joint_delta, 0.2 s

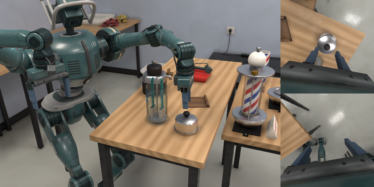R joints -19 129 35 106 -53 89 -146, 390 -310 230, 0 0 -100, 0 -100 0, 110. L joints 107 9 -112 42 -68 88 -121, 629 131 129, 6 3 -100, 48 -88 0, 54. Torso joints 310. Base. Camera 1222 -668 644, -66 61 -43, 69 72 -4

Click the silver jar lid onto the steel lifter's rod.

L495502499506497492504500 B500500500
